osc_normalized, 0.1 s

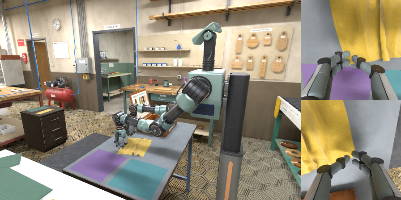R 653 -85 843, 17 7 -98, 99 0 17, 3, tips 0 -11 146, 12 10 147, -12 9 146. L 603 110 840, 3 -7 -100, -100 0 -3, 3, tips 0 11 146, 12 -10 146, -12 -10 147. Base. Camera -59 1002 1458, 42 -88 -24, -90 -43 0

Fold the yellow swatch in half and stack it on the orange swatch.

[-0.003, 0.000, 0.002, 0.000, 0.000, 0.000, 0.95, 0.000, 0.000, 0.000, 0.000, 0.000, 0.000, 0.000, 0.000, 0.000, -0.003, 0.000, 0.002, 0.000, 0.000, 0.000, 0.94, 0.000, 0.000, 0.000, 0.000, 0.000, 0.000, 0.000, 0.000, 0.000, 0.000, 0.000, 0.000]
